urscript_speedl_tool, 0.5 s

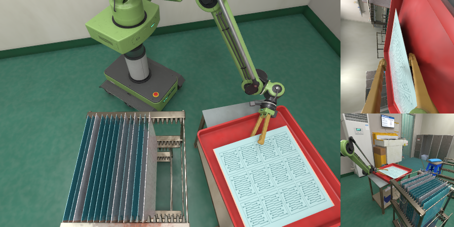R 383 823 287, -40 31 -86, -13 91 39, 67. Camera 1445, -2 88 47, 100 2 0

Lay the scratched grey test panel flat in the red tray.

speedl(in_tool([-0.003, 0.005, 0.005, -0.37, -0.17, -0.27]), a=5)
rq_move(77)
